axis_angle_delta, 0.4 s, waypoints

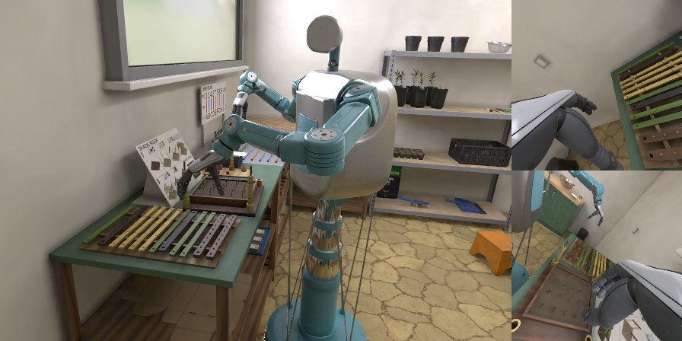R 281 -441 1141, 0 3 -100, 63 77 2, 32, tips 15 23 124, 22 71 126, 4 71 125. L 515 211 1052, 0 0 -100, -100 0 0, 96, tips 15 12 123, 21 -106 124, 4 -106 125. Base. Camera 584 1203 1456, -22 -92 -32, -98 22 3

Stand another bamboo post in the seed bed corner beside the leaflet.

right position: 1.0 -14.5 -4.6; rotation: -0.04 0.01 -1.00 26.9; gripper: 3.3; thumb: 0.0 0.0 0.0; index: 0.0 0.0 0.0; middle: 0.0 0.1 0.1
left position: 0.0 0.0 0.0; rotation: 0.97 0.06 0.22 0.1
base: 0.0 0.0 0.0
